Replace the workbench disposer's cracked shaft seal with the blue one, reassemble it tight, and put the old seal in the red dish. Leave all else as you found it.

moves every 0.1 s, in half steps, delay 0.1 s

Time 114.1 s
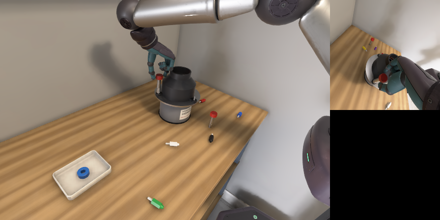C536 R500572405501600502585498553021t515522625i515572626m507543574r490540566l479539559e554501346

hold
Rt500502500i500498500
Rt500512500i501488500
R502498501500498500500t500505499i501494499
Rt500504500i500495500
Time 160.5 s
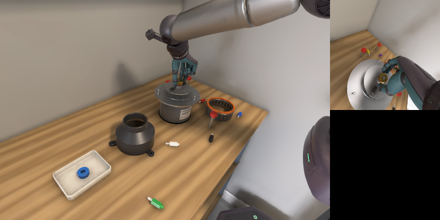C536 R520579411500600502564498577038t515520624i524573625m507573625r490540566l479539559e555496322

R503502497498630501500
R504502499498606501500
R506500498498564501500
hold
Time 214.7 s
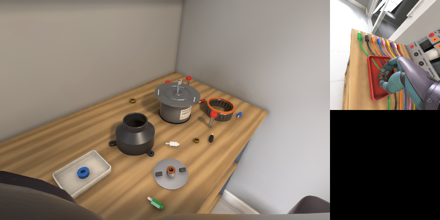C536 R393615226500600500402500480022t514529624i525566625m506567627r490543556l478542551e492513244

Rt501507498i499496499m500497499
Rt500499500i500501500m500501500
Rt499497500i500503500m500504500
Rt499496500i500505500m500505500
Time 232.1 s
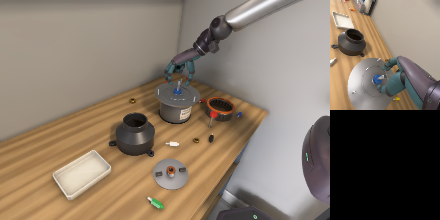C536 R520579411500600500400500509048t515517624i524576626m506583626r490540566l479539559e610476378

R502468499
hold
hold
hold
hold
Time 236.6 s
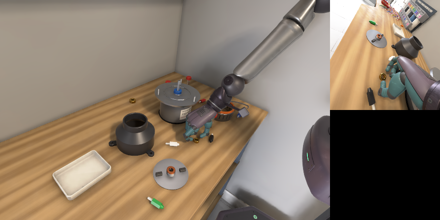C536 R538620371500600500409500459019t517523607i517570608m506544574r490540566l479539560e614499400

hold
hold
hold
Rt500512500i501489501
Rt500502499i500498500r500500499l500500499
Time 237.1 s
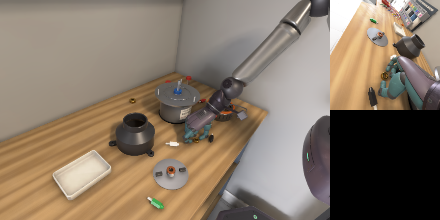C536 R538622371500600500409500459018t517523607i517570607m506544574r490540566l479539560e614501402

Rt500504499i500496499m500500497r500500497l500500498
Rt501504498i501496498l501500497
R502498499m500500497r500500497
R502492499m500500497r500500497l501501497
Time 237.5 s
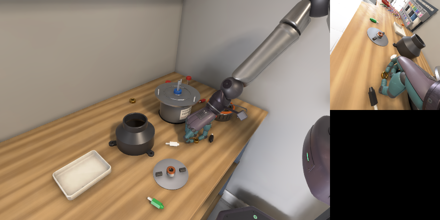C536 R538622371500600500409500459010t517529606i518565606m506544572r490540564l478539558e614501402

R501478498t500504499m500500497r500500497
R501456498t500502500i500498500m500500497r500500497l500500498
R499434498t500501500i499499500m500500497r500500497l500500498
R500416500i500499500m500500497r500501498l500501498
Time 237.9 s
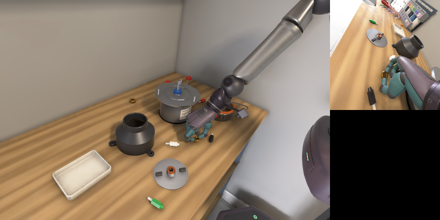C536 R538619371500600500409500459007t517531606i518563607m506544569r490540561l479540555e615498400

R497404511500502500500t500502499i500497499e526422440
R489396528500506500500e526422433
R478396551500510500500t500503499e518430435
R469400570500514500500m500500501l500500501e510446444
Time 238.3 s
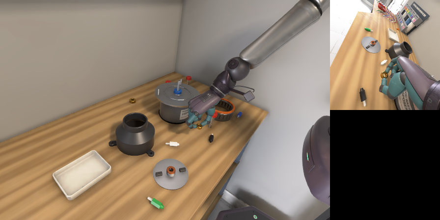C536 R537603373500600500408500461007t517531606i518563607m506544566r490541559l479541553e619485390

R464408586500518500500e500460452
R460414593498522501500e492470463
R459420597500522500500
R458426600500522500500
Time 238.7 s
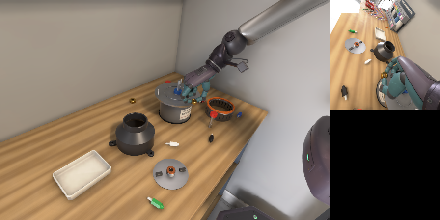C536 R531586387500600500404500470007t517531606i518563607m506544567r490541559l478541554e620476381

R456440600500522500500
R456456600501524502500
R463484582501520502500
R480516551
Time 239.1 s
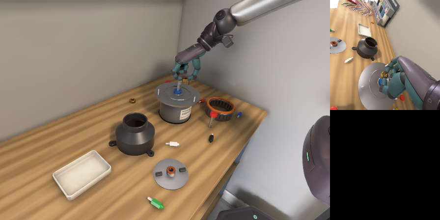C536 R522575406500600500401500484007t517531606i518563607m506544567r490541559l478541554e615476379

R493532520
R502526506502502499500
hold
R501500498
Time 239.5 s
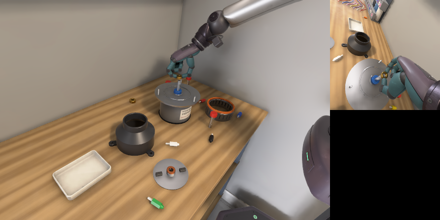C536 R520578412500600500401500489007t517531606i518563607m506544567r490541559l478541554e612479383

hold
hold
R504506499
R506512498
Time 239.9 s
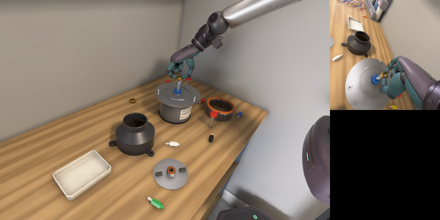C536 R520578412500600500401500490007t517531606i518563607m506544567r490541559l478541554e612479383

R506518498
R504522499
R502534499
R502544499
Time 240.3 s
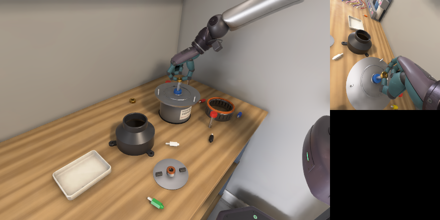C536 R520581412500600500401500490007t517531606i518563607m506544567r490541559l478541554e612480384

R501546498
R501540498
R501526498
hold
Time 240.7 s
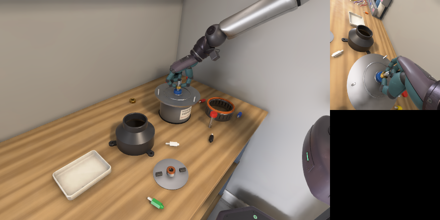C536 R520589412500600500401500490007t517531606i518563607m506544567r490541559l478541554e611484388

hold
hold
Rt500502499i500498499
Rt500501500i500499500
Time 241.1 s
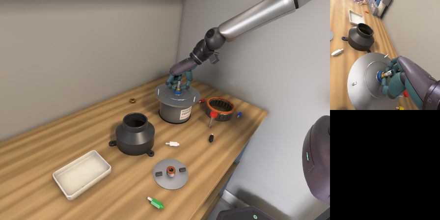C536 R520591412500600500401500490007t517531606i518563607m506544567r490541559l478541554e610485389

Rt500499500i500501500
Rt500496501i500503500
Rt500494500i500505500
Rt500494500i499506500m500500503r500500502l500499502
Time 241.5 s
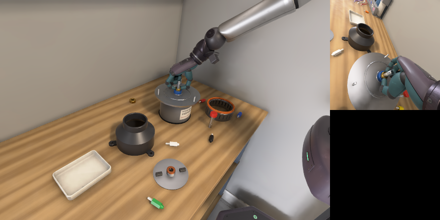C536 R520591412500600500401500490009t517530606i518565607m506544567r490541559l478541554e610485389

Ri499503500m500500505r500498503l501498503
Rm500500506r500498503
Rr500499503l501499503
R502498499m500500503
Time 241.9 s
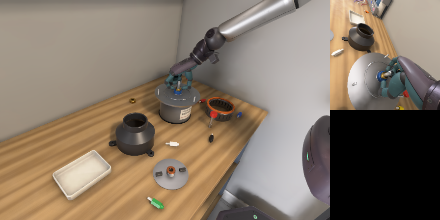C536 R520591412500600500401500490017t517524606i517569607m506544571r490540562l479539556e610485389

Rr500500502
Rr500500502l500500501
R502494499l500500501
R502480499
R502460499r500501501
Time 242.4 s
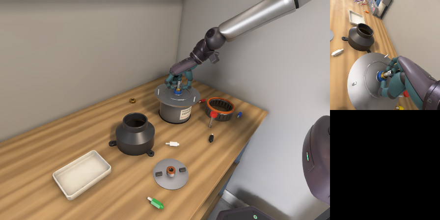C536 R520590412500600500401500490017t517524606i517569607m506543574r490539565l479539559e611485389

R501438498
R501424498
R501422498
R502432499
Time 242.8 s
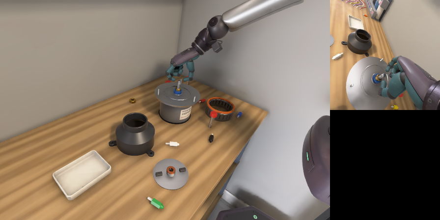C536 R520579412500600501401500490017t517524606i517569607m506543574r490540566l479539559e612480384

R502456499
hold
R502494499
hold
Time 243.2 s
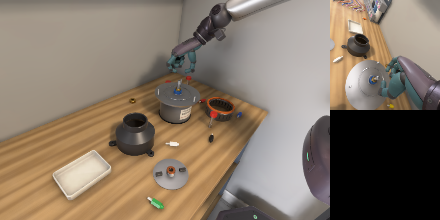C536 R520572412500600500401500490017t517524606i517569607m506543574r490540566l479539559e613477380

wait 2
Rt501498504i500504506m500500504
Rt501489513i501515515m499505522
Rt500476518i502528517m499525543
Rt499468512i506528510m500549544
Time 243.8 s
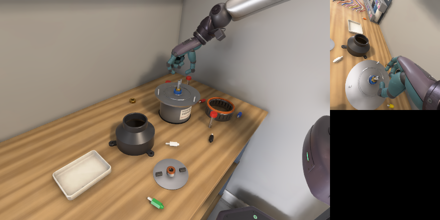C536 R520572412500600500401500490029t518518615i517579619m506544587r490540566l479539559e614477380

Ri506520502m501552529
Rt498487499i505509499m501538509
Rt498495499m501521501
Ri501501500
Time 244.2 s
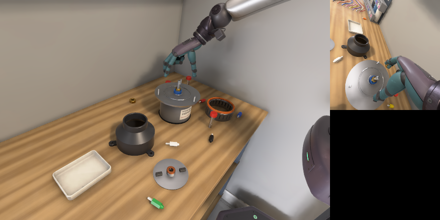C536 R520572412500600500401500490096t516489623i523605624m506599626r490540566l479539559e613477380

Rt500499500
hold
hold
R498508478500508500500t500511501i500489501m500488500
R497518455500518500500t500513501i500488501
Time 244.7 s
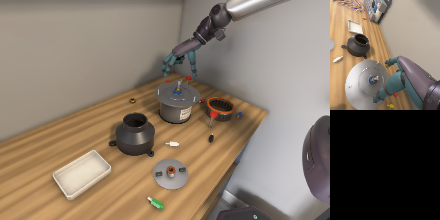C536 R520572412500600500401500490096t515488623i524605624m506606625r490540566l479539559e613477380

R496528427501530502500t500514501i500487500m500488500
R494536406501538502500i500489500m500488500
R493544392501544502500t500506500i500488500m500488500
R492546390500546500500t500503499i500488500m500488500
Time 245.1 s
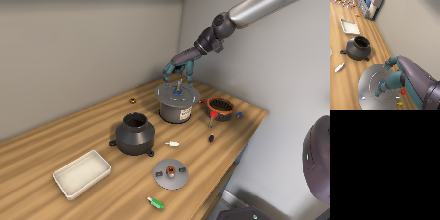C536 R519578399499600500400499509070t515504627i524588625m506589625r490540566l479539559e611472373

R495542400501542502500t500501498i500489500m500488500
R496534412501536502500t500508499i500495500m500495500
R496530422501532502500t500510500i500495500m500495500
R496528427500530500500t500511500m500497500
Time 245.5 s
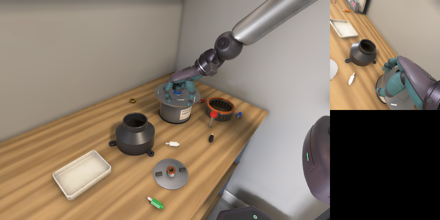C536 R518586382498600500406499534053t515509624i524577625m506577625r490540566l479539559e600467358

R496528429502530499500t500501500
R496528429502530499500t499500500e438508380
R495530425502530499500t500501500i500499500m500499500e443516376
R495532425502532501500t500507499i500497499m500497499r500500499l500500499e448524371
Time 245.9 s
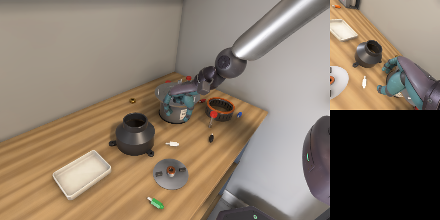C536 R517591369498600500414498551045t515514625i524574625m506574625r490540566l479539559e589467338

R496534422502532499500t500505500i500500499m500500499r499500500l500500501e452534353
R497530426502530501500t500504500i500499500m500499500l500501500e461546341
R493524432501528502500t500501501i500502501m500502501r500500501l500500501e477536388
R494522437501526502500e488522445
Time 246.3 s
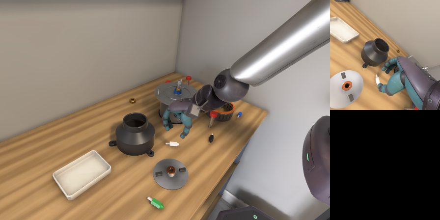C536 R516597356499600502426498567038t515520624i524573625m506573625r490540566l478539559e581472313

R497526439500526500500m500501500e490510492
R499534426500532500500e482514494
R498542412500538500500e475524482
R498550420500532500500t500500499
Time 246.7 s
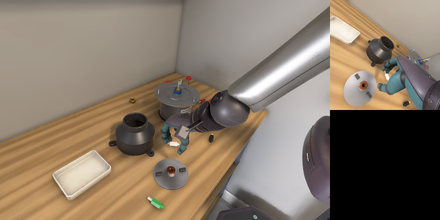C536 R514602344498600503439497579039t515520625i524574626m506574625r490540566l478539560e578476306

R500554444500522500500
R502538475
R502520493
hold
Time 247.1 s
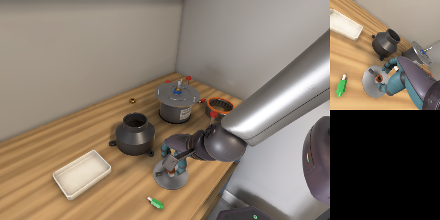C536 R514610334499600503449497586039t515520624i524574626m506574625r490540566l478539560e573482301

hold
R502498499500502500500
hold
hold
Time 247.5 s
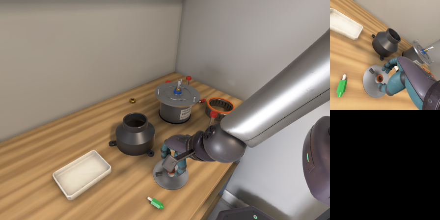C536 R514611334499600503450497586039t515520624i524574626m506574625r490540566l478539560e572483301

R502510501
R501524502
R500532500
R500530500
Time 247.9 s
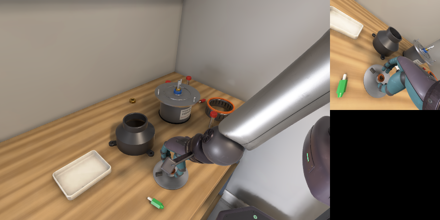C536 R514614334499600503450497587039t515520624i524574626m506574625r490540566l478539560e571484300

R502520499
hold
hold
Rt500499501
hold
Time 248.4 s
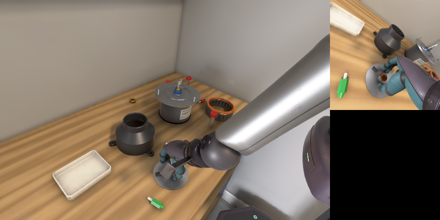C536 R514616334499600503450497587039t515520624i524574626m506574625r490540566l478539560e569487298

Rt500504501i500493500m500494500
Rt500511500i500487500m500488500
Rt500512500i500487500m500488500
Rt500513500i500493500m500495500
Rt500506499i500499499m500500499
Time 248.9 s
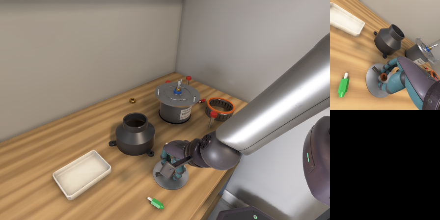C536 R514616334499600502450497587025t515525625i524565626m506565626r490540566l478539560e569487299

Rt500503499i499496499m500498499
Rt501511496i498491497m500493497r500500498l501500498
Rt502520493i498486496m499488496r500500497
R504500501t503527491i498484495m499487495l501501497
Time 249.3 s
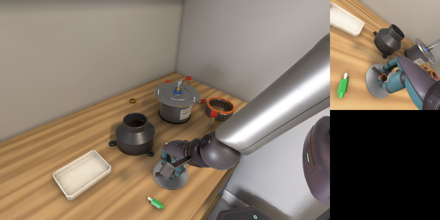C536 R514616334499600502450497587020t515528624i524563626m506563625r490540565l479539559e569487299

R504482501t503526491r500500497l501500497
R503460503501498502500i497485495r500500497l501500497
R504436515501490502500r500500497l500500498e538454525
R507424535500482500500r500500497l500500498e548446533
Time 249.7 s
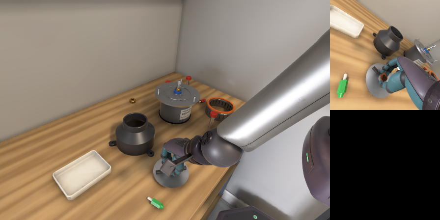C536 R514613334498600503449497586018t515529624i525562626m505562625r490540562l479539555e570485300

R508424562500470500500e549448537
R508430580500460500500r500501497l500501498e544456534
R508442580500458500500e536468526
R510450572500462500500e528472536
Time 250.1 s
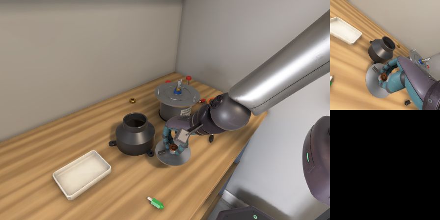C536 R514600345498600502433497575018t515529624i525562626m505562625r490540559l479540553e579476306

R512458563500466500500r499501498l500501498e529468573
R512458563500466500500
R509456566500466500500
R508452570501464502500r500502499l500501499
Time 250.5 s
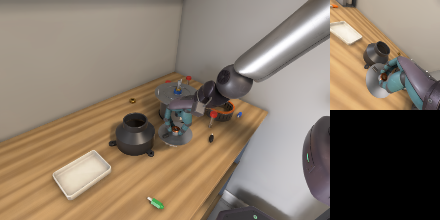C536 R516593357498600502419497558018t515529624i525562626m505562625r490541556l478541551e584470317

R508452570501464502500
R509448574501466502500
R511444582501472502500
R512440588500480500500
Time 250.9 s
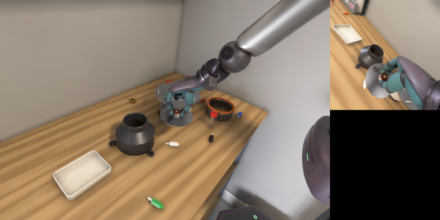C536 R516585370497600501408497540018t515529624i525562626m505562625r490543556l478542551e594465339

R512438594
R512436596500496500500
R511440598
R512448602
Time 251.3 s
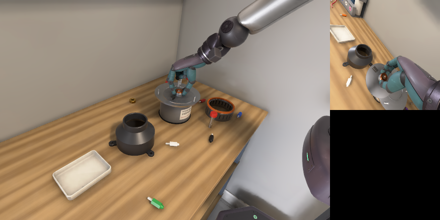C536 R518574386497600501406497533018t515529624i525562626m505562625r490543556l478542551e603464347

R513462606
R514476608
R511498592
R508522562
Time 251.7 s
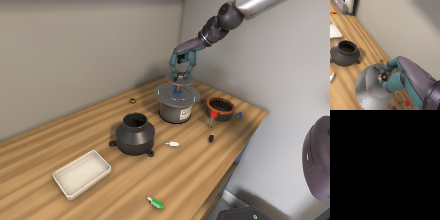C536 R520568405497600501406497533018t515529624i525562626m505562625r490543556l478542551e604465353

R506530530
R503520510
Rt502525491i496485494
R502500499
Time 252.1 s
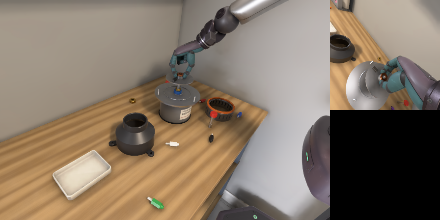C536 R520572411497600501406497533018t515529624i525562626m505562625r490543556l478542551e603468360

hold
hold
hold
R501506498502500499500
R501514496
